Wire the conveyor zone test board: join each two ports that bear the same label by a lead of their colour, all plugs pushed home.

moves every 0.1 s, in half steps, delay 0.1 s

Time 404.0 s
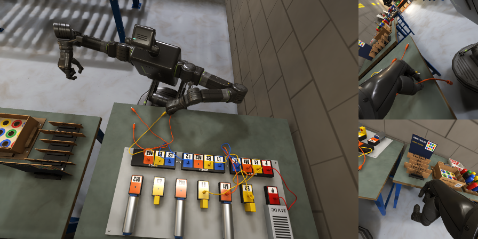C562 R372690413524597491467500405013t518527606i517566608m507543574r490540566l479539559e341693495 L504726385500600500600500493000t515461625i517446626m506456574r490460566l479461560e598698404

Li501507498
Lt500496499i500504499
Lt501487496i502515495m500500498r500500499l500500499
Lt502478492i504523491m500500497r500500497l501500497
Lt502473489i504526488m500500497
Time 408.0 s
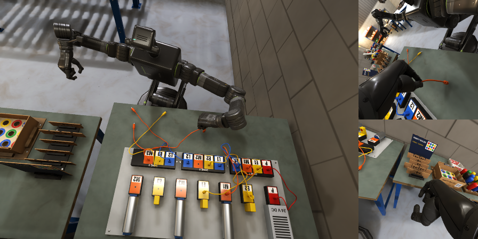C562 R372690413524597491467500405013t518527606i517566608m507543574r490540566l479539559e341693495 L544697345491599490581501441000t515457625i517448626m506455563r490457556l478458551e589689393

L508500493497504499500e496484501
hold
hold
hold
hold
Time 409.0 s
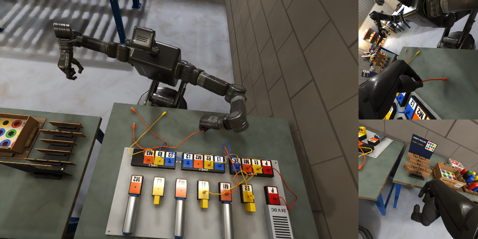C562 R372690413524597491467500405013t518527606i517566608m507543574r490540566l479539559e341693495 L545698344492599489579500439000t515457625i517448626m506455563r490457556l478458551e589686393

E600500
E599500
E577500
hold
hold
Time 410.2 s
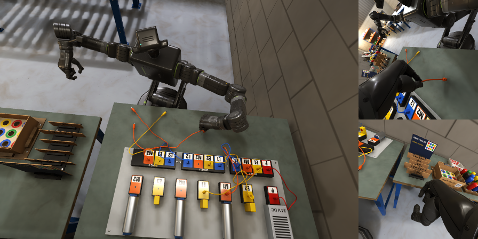C562 R372690413524597491467500405013t518527606i517566608m507543574r490540566l479539559e341693495 L545698344492599489579500439000t515457625i517448626m506455563r490457556l478458551e589686393

L483526503495498505500
L482536500495498505500
L482536498493498505500
L485536501493498505500
L491540506493498505500
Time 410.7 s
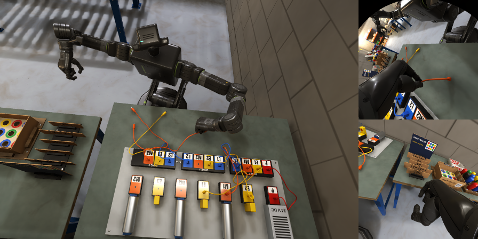C562 R372690413524597491467500405013t518527606i517566608m507543574r490540566l479539559e341692496 L540706343488598484580500440000t515457625i517448626m506455563r490457556l478458551e592688396

L496540507493500505500
L502540509493500505500
L508540510493498505500
L512538513495498505500
L514536513495498505500
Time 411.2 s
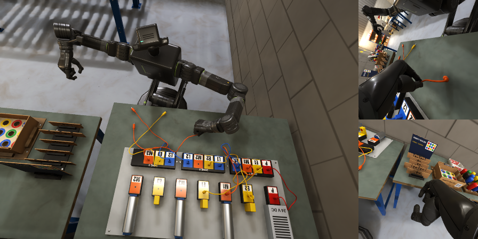C562 R372690413524597491467500405013t518527606i517566608m507543574r490540566l479539559e341692496 L540717345485596478581500441000t515457625i517448626m506455563r490457556l478458551e596693402

L510530510495498505500
L509520508495500503500
L505510505498500502500
hold
hold
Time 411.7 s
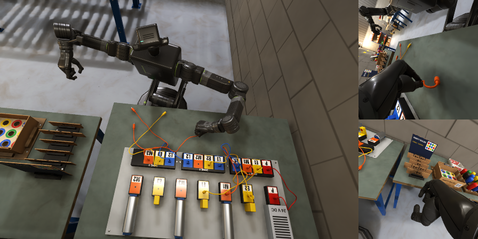C562 R372690413524597491467500405013t518527606i517566608m507543574r490540566l479539559e341692496 L543723346482595475581500442000t515457625i517448626m506455563r490457556l478458551e599697407

hold
L486492499500502500500
L472488497500504500500
L458484496500508500500
L450484494500510500500
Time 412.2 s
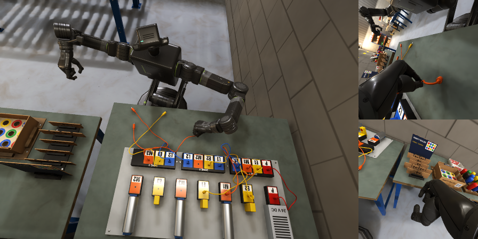C562 R372690413524597491467500405013t518527606i517566608m507543574r490540566l479539559e341692496 L539722346481595475580500440000t515457625i517448626m506455563r490457556l478458551e598696405

L446488494500510500500e480478466
L445496491500508500500
L445504489498508500500
L449512488500510500500
L459510490500508502500
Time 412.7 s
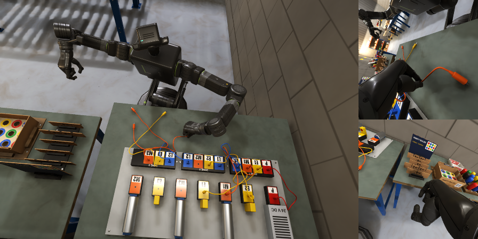C562 R372690413524597491467500405013t518527606i517566608m507543574r490540566l479539559e341692496 L525721343480595477575500433000t515457625i517448626m506455563r490457556l478458551e593692397

L471508494500506502500
L484504497
hold
hold
L502498502
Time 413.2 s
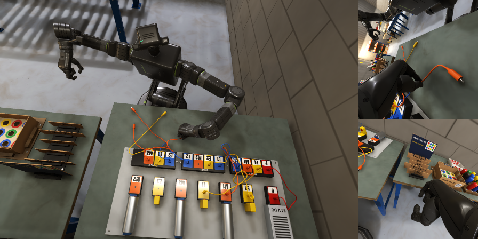C562 R372690413524597491467500405013t518527606i517566608m507543574r490540566l479539559e341692496 L519723341478595478572500431000t515457625i517448626m506455563r490457556l478458551e589691392

hold
L507498505
L518498510500498500500
L531500516
L543500521500496500500
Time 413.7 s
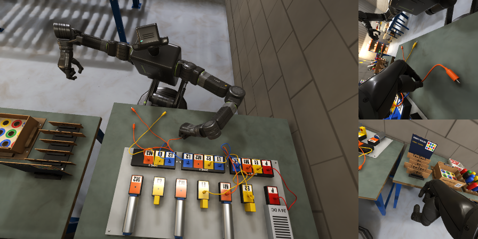C562 R372690413524597491467500405013t518527606i517566608m507543574r490540566l479539559e341692496 L522723343478595478573500431000t515457625i517448626m506455563r490457556l478458551e590692394

L548500524
L550500524500496500500
L550502524500496498500
L550502524500496498500
L548500526500496500500
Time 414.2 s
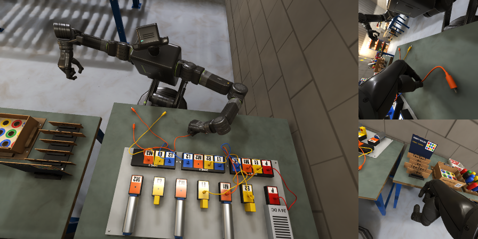C562 R372690413524597491467500405013t518527606i517566608m507543574r490540566l479539559e341692496 L534724348480595477575500434000t515457625i517448626m506455563r490457556l478458551e597695403

L548500526
L542500523500498500500
L533500517500498500500
L522500511
L509498506500498498500
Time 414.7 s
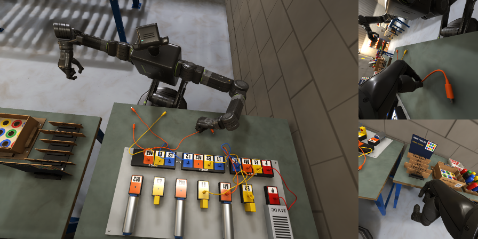C562 R372689413524597491467500405013t518527606i517566608m507543574r490540566l479539559e341692496 L545724353480595476577500436000t515457625i517448626m506455563r490457556l478458551e602699412

hold
hold
hold
hold
Lt503475490i505524489
Lt502485494i503515493m500500502r500501502l500501501
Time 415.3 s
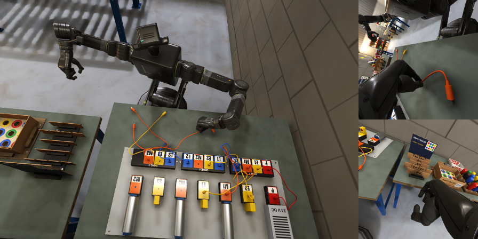C562 R372690413524597491467500405013t518527606i517566608m507543574r490540566l479539559e341692496 L545724354481595476577500436000t515457625i517448626m506455563r490457556l478458551e602699412

Lt501503499i500497499m500501507r500503506l500501503
Lt500517500i497482501m500500508r500502508l501503506
Lt499519499i497482500m500500506r500501507l501502507
Lt499516499i497486499m500500502
Lt500506499i499496499m500500502r500500502
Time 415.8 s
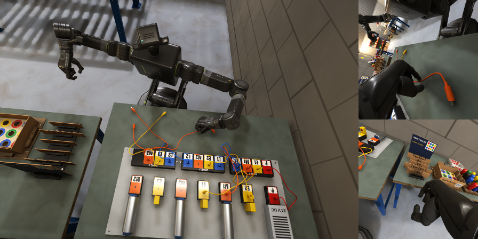C562 R372690413524597491467500405013t518527606i517566608m507543574r490540566l479539559e341692496 L545724354481595476577500436009t515470625i516435626m506456571r490459564l479461557e602699412

Lm500500502
L502494502i500501500
L502474502500496502500m500500502
L501452504498490502500i500501500
L501442506495478503500
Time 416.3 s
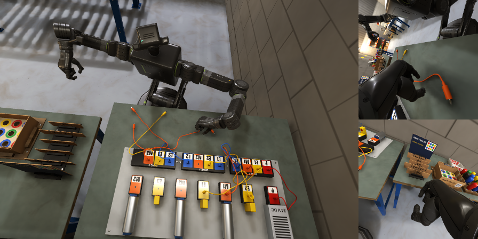C562 R372690413524597491467500405013t518527606i517566608m507543574r490540566l479539559e341692496 L545723354480595476578500437018t515476624i515430625m506456573r490459565l479461559e602699412

L500446510495468503500
L500448510495462503500
L500452510493464503500
L500460508493470503500
L501470506495478503500
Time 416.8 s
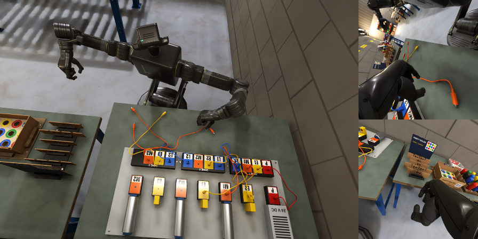C562 R372689413524597491467500405013t518527606i517566608m507543574r490540566l479539559e341692496 L546709355486594468591500459017t515476624i515431625m506456574r490459565l479461559e604700417

L501484504498488502500
hold
hold
hold
Lt500503501i500495501
Lt499514502i499483502
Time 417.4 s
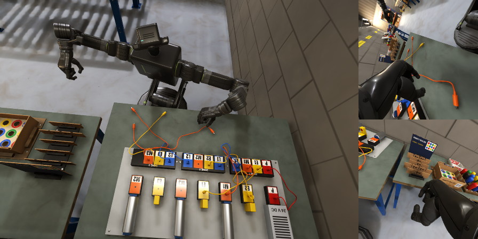C562 R372690413524597491467500405013t518527606i517566608m507543574r490540566l479539559e341692496 L546706356488593464595500469018t515476624i515430625m506456574r490459565l479461559e604700419

Lt500527501i500472500
Lt500531498i500471497
Lt501523497
hold
Lt500504499
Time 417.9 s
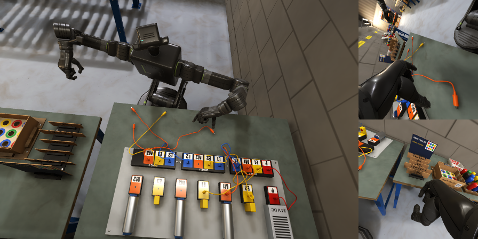C562 R372690413524597491467500405013t518527606i517566608m507543574r490540566l479539559e341692496 L546706356488593464595500469070t515511624i515396624m506456574r490459565l479461559e604700419

Li501499500
L493498505502500498500t500498501i501508502
L464500515511506496500t500492502i500514502
L434504526520512492500t500488501
L419508531529514489500t500487501i500511494
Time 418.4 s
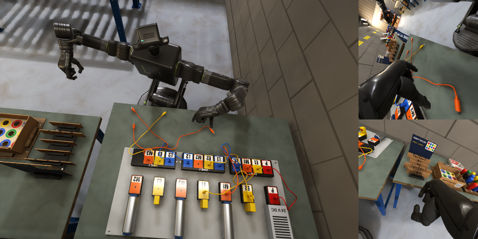C562 R373689413524597491467500405013t518527606i517566608m507543574r490540566l479539559e341692496 L542706358489595469594500467062t515508624i515406626m506456574r490459565l479461559e604699417

L417508530533516488500i500510488
L419508529533518486500i501511483
L421508529532518484500t500499497i501510488
L420508531532518484500t500495493i501510494e451468429
L420508531532516484500t500490485i501510498e444468432
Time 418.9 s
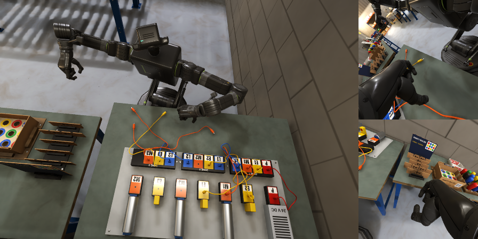C562 R372690413524597491467500405013t518527606i517566608m507543574r490540566l479539559e341692496 L521709366500600498588499453041t516496624i516424608m506456574r490459565l479461559e595693400

L421508529530516483500t501489484i501505500
L418510531530518481500t501490488i501505500
L420512531529518479500t501490495
L421514529529518479500t501490499e413482436
L427524528529516479500t500500499
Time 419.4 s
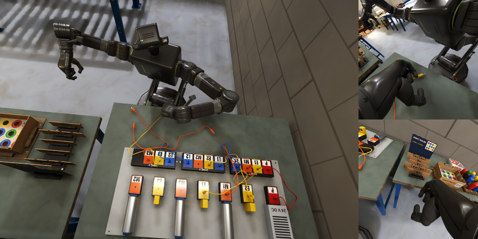C562 R372690413524597491467500405013t518527606i517566608m507543574r490540566l479539559e341692496 L501712374519595523580499440019t517479607i518433608m506456574r490459565l479461559e577686382

L434534526526516481500t500499499i501504498m500501498r500500499l500499499
L453546519520512483500t500498500i499500500m500501500r500501501l500499500
L473550513512508490500i499499500l500500501
L491538506t500497500i499499501m500500501
L499522504t500498499i500503499m500500499r500500499l501500500e494504497
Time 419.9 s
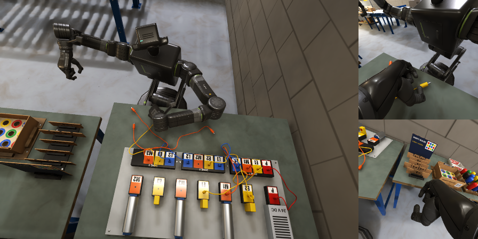C562 R372690413524597491467500405013t518527606i517566608m507543574r490540566l479539559e341692496 L488722380535586537573500431014t517474607i517434607m506457574r490460566l478461560e559688370

L502508500500500500500t500498500i500500501m500499500r500499500
Li500499500
Lm500500501
hold
hold
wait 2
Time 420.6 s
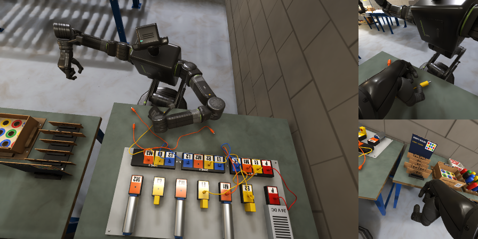C562 R372690413524597491467500405013t518527606i517566608m507543574r490540566l479539559e341692496 L488724380535586537573500431011t517472607i518434607m507457575r490459566l479461559e558688370

L504498501
hold
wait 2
L507510507500498500500
L514520511500496502500
L515530509500496502500
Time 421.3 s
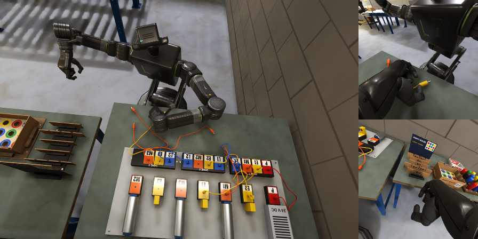C562 R372690413524597491467500405013t518527606i517566608m507543574r490540566l479539559e341692496 L489725380535586537573500432011t517472607i518434607m507457575r490459566l479461559e559689370

L513530507498496502500
L507524505
L504516503500498500500
hold
hold
